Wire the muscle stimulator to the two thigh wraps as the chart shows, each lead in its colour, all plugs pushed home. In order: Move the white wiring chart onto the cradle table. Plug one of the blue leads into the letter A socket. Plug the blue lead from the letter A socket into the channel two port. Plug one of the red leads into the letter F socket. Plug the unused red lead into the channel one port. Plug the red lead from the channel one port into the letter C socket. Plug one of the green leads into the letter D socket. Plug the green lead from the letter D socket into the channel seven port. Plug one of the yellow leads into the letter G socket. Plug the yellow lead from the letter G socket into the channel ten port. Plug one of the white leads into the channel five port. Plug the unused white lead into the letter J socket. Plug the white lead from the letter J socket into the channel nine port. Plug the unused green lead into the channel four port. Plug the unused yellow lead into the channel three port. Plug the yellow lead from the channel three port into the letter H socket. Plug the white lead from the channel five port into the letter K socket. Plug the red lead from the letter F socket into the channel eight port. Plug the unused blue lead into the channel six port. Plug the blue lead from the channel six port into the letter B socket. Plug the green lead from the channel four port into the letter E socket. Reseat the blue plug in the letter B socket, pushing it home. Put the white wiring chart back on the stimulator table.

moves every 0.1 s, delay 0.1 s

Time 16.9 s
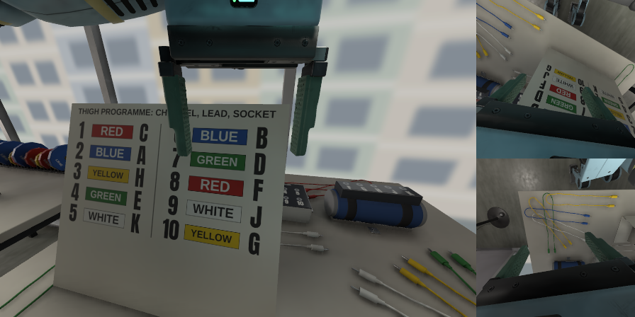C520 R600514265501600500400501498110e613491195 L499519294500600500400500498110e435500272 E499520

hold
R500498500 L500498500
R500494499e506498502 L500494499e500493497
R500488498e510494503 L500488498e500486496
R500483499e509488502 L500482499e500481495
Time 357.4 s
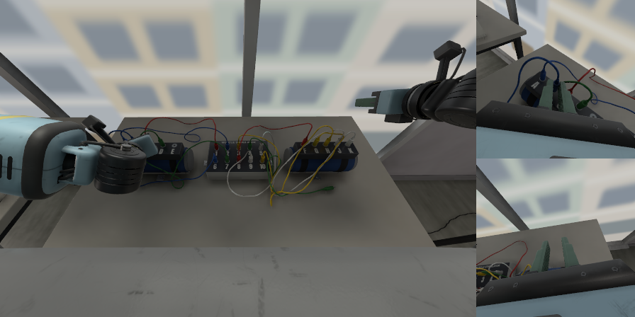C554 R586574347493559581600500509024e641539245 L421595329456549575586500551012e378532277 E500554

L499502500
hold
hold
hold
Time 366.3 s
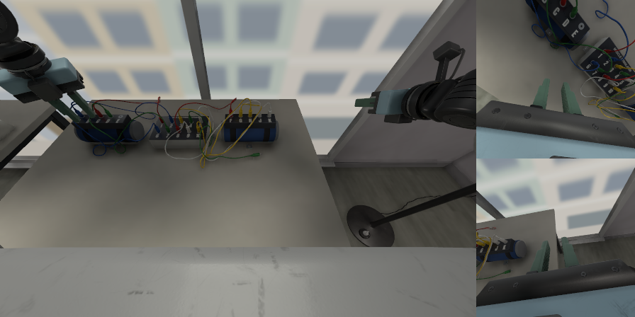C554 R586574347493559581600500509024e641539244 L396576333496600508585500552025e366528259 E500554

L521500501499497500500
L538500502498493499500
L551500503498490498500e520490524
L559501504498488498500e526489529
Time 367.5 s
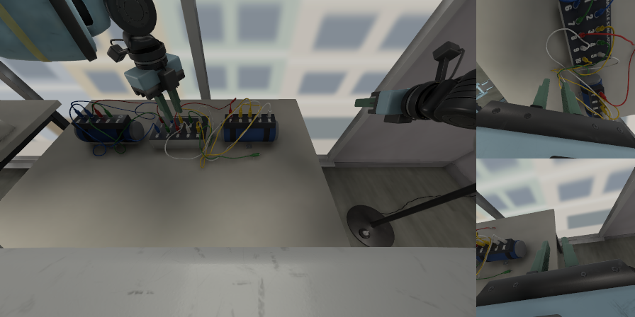C554 R586574347493559581600500509024e641539245 L458577337503600498547500588025e398519288 E500554

L560501504499481495500e542499516
L560505504499482495500e543501514
L558512505499483495500e541507512
L553523505500483496500e537512510
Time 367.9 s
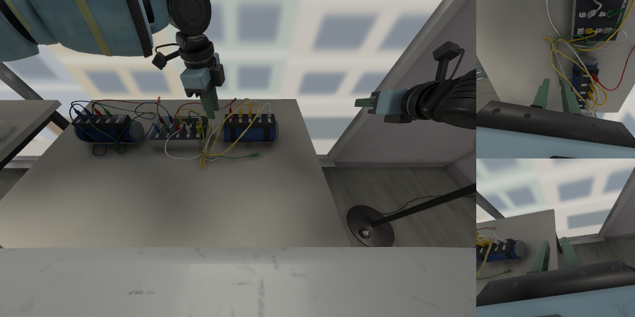C554 R586574347493559581600500509024e641539245 L484578339511599498521500598025e417519295 E500554

L546535504500484496500e534518510
L535545503500485496500e523522508
L523553502500486496500e515525507
L514550503501489496500e509523505
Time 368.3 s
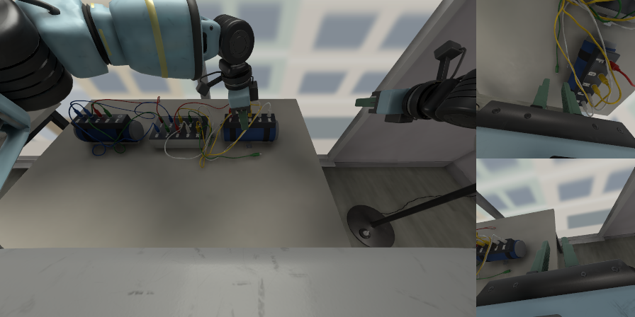C554 R586574346493559581600500509024e641539244 L505592341516599500496500600025e432526299 E500554

L509546501501492497500
L506530501501495498500
L503520500500497499500
L501508501
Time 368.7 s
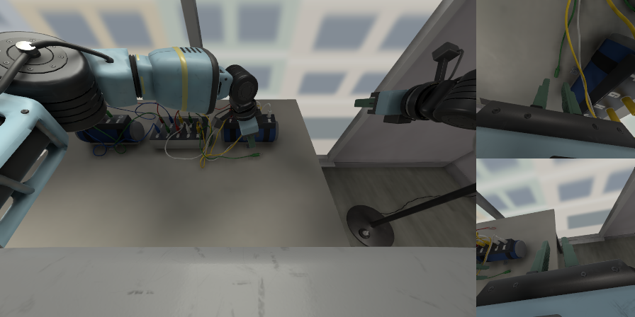C554 R586575347493559581600500509024e641539245 L510612342520598503483500599025e436536301 E500554

hold
hold
hold
hold
L501505501500500498500
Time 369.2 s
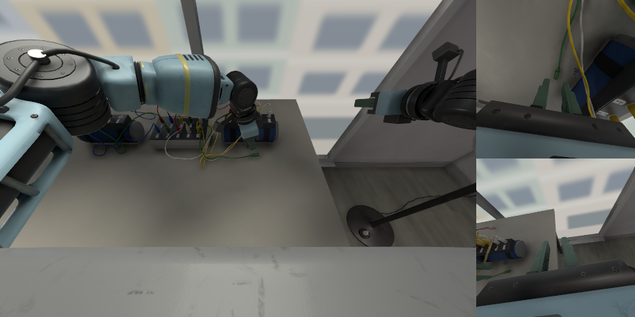C554 R586575347493559581600500509024e641539245 L510614342521598504482500598025e436538302 E500554

L502511501501500495500
L504518502502500489500
L506522503503500483500e478521500
L506524503503500483500
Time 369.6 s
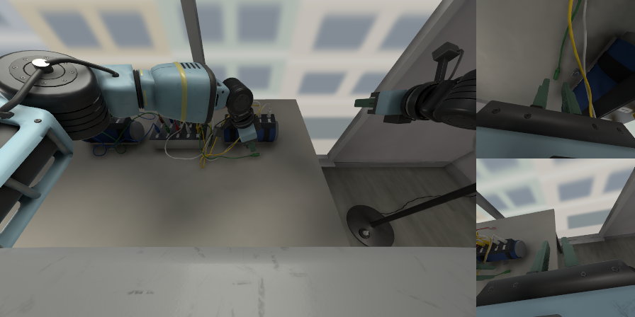C554 R586575347493559581600500509024e641539245 L511618343529596505482500598025e432542302 E500554

L506523503503500485500
L506520502502500491500
L505516501
L504510501500500499500
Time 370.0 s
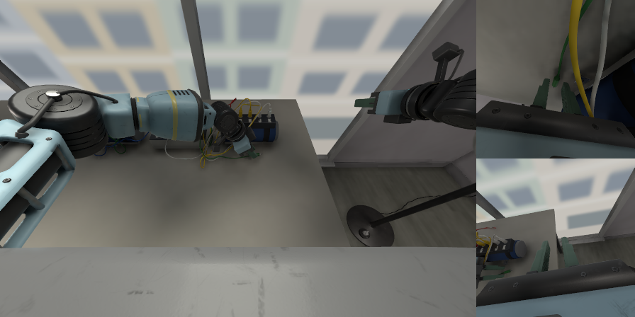C554 R586574347493559581600500509024e641539245 L514628344548587509482500598025e426553301 E500554

L502507500
L501503501
hold
hold
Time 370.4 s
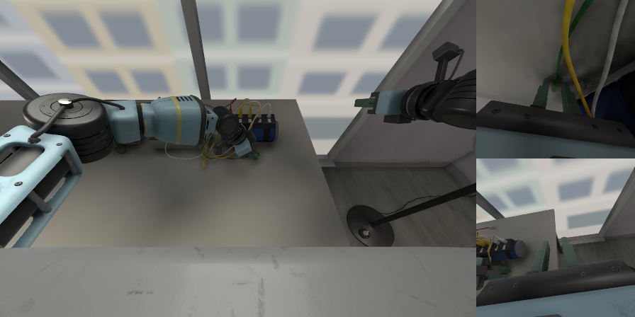C554 R586574347493559581600500509024e641539245 L515631344549587509482500598025e427556301 E500554

L500502500500500500475
hold
hold
hold
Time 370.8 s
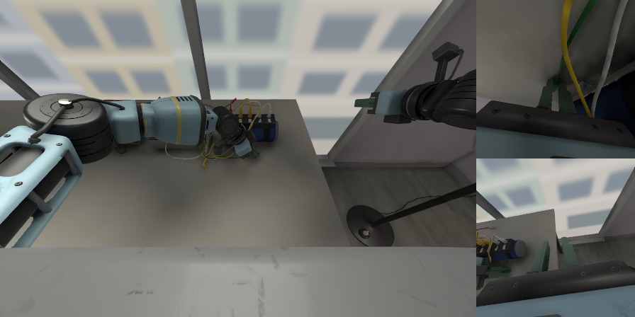C554 R586574347493559581600500509024e641539245 L515631344549587509482500598012e427556301 E500554

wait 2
L499497499
L497492496
L494489488
L490489479e484481499
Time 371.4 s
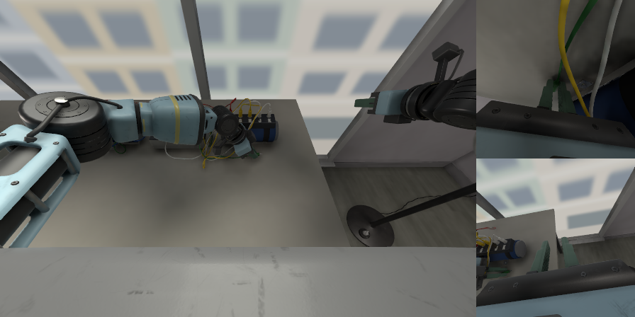C554 R586575347493559581600500509024e641539245 L514630343549587509481500598012e426554301 E500554

L487491473
L486493471
L485493471499500502500
L485489473499500504500
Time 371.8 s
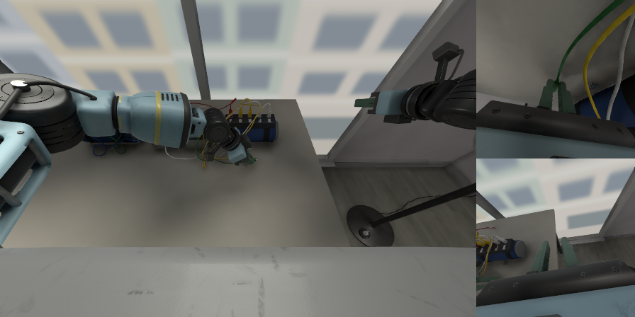C554 R586574347493559581600500509024e641539245 L509626333549587509481500598012e418546300 E500554

L486483477499501507500e492472496
L485477481498501510500
L484469486497502514500
L483463491497504516500
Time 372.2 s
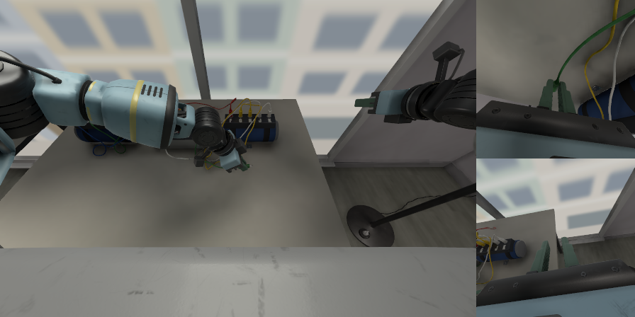C554 R586574347493559581600500509024e641539245 L502618322540591508482500598012e414535298 E500554

L480459497497506517500e507468494
L476456501498509517500e506467492
L471456505499512517500
L467458509499515517500
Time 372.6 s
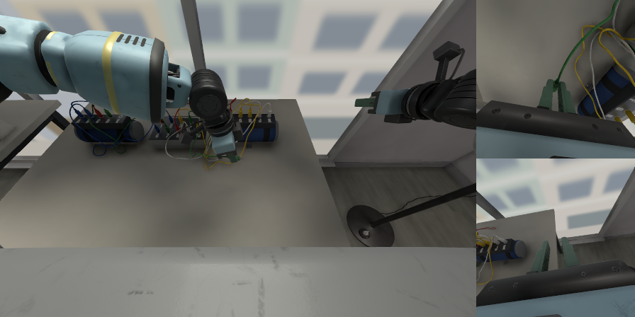C554 R586574347493559581600500509024e641539244 L493601320518598502491499600012e415521295 E500554

L461462513500517516500
L456468515501519515500e492481489
L453476516503521515500
L451482518504522516500
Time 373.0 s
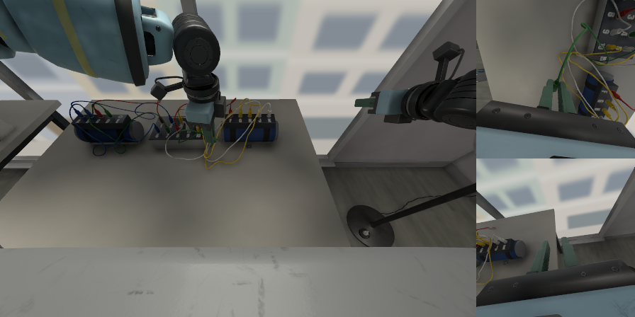C554 R586574347493559581600500509024e641539244 L477584325495600501516500599012e413512291 E500554

L449488520505523516500e484491489
L448491521507523516500
L448494521509523515500
L449496521510524514500e466507486
